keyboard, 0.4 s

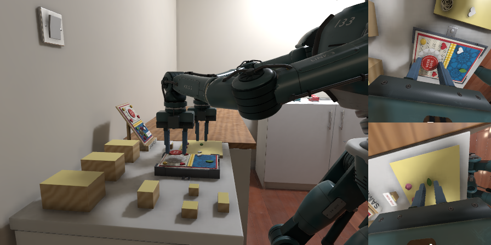R 69 248 945, 0 100 0, 99 0 -13, 22. L -26 231 731, 0 100 0, 99 0 -13, 41. Base. Camera 291, 0 19 98, 100 0 0

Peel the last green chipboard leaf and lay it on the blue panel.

R> f8 w1 L> f7 x5
